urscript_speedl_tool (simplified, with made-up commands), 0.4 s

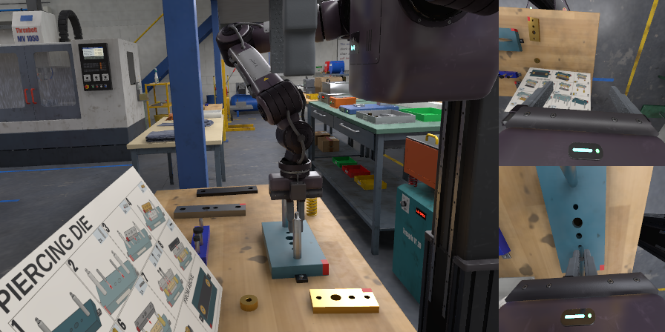R 90 349 795, 0 100 0, 100 0 5, 8. L 33 -5 328, 0 100 1, 2 1 -100, 110. Base. Camera 431, -1 25 97, 100 4 0

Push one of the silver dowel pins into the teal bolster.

right: speedl(in_tool([-0.003, -0.008, 0.001, 0.00, 0.00, 0.00]), a=5)
right: rq_move(255)
left: speedl(in_tool([0.000, 0.000, 0.000, 0.00, 0.00, 0.00]), a=5)
left: rq_move(0)
set_base([0.000, 0.000, 0.000])
